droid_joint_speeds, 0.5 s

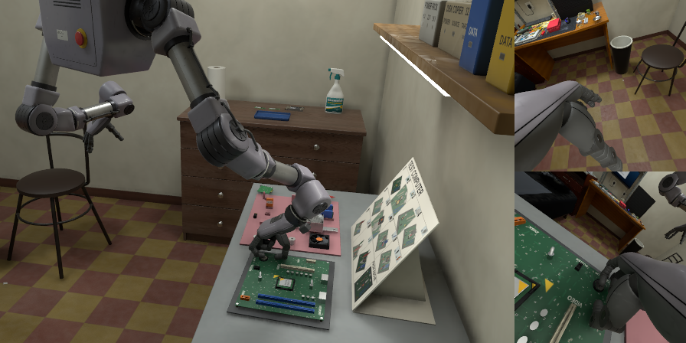R joints -20 43 80 77 -87 -133, 157 -481 14, -1 1 -100, -45 89 1, 14, tips 15 26 108, 23 65 106, 5 44 74, -11 40 66, -27 37 60. L joints -29 -2 123 -27 -99 140, 219 358 139, 39 3 -92, 69 -67 27, 96, tips 15 12 123, 26 -105 124, 5 -106 125, -16 -106 122, -40 -102 103. Torso joints 618. Base. Camera -722 -1097 713, 74 56 -38, 62 -78 4

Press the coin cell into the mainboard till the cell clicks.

[-0.14, 0.20, 0.23, 0.21, 0.08, 0.18, 0.83, 0.000, 0.000, 0.000, 0.000, 0.005, 0.004, 0.000, 0.000, 0.000, 0.000, 0.000, 0.000, 0.000, 0.000, 0.000, 0.00, -0.01, 0.00, -0.01, 0.00, 0.00, 0.00, 0.000, 0.000, 0.000, 0.000, 0.000, 0.000, 0.000, 0.000, 0.000, 0.000, 0.000, 0.000, 0.000, 0.000, 0.000, 0.000, 0.000, 0.000, 0.000]
